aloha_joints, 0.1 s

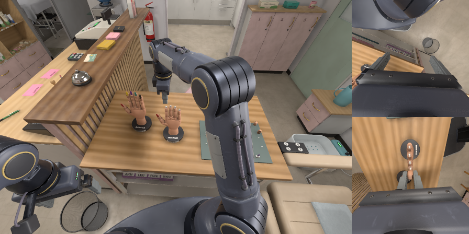R joints -36 41 -33 69 1 78 -62, 543 -113 275, 0 0 -100, -95 31 0, 16. L joints -32 -22 -6 128 -20 84 31, 221 214 292, 0 0 -100, 0 100 0, 110. Torso joints 547. Camera 47 -20 738, 63 -18 -76, -27 -96 0
[-0.558, -0.383, -0.103, 2.234, -0.352, 1.460, 0.536, 1.00, -0.634, 0.722, -0.575, 1.199, 0.022, 1.366, -1.090, 0.14, 0.547]

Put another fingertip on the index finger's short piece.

[-0.558, -0.383, -0.103, 2.233, -0.352, 1.461, 0.535, 1.00, -0.645, 0.731, -0.597, 1.212, 0.039, 1.350, -1.101, 0.00, 0.547]
